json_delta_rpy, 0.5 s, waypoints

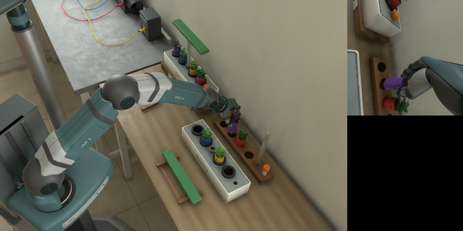R 368 643 114, 42 3 -91, -7 100 0, 28, tips 15 24 124, 22 67 125, 4 67 126. Base. Camera 661 -203 1154, -37 54 -76, 82 57 0

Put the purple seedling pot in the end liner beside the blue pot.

{"arm": {"position": {"x": -66.4, "y": -59.3, "z": 56.0}, "rotation": {"roll": -0.3, "pitch": 1.8, "yaw": 1.5}, "grip": 0.13, "thumb": {"thumb_x": 1.0, "thumb_y": 8.5, "thumb_z": -1.5}, "index": {"index_x": -1.0, "index_y": -4.5, "index_z": -0.5}, "middle": {"middle_x": 0.0, "middle_y": -4.0, "middle_z": -1.0}}}
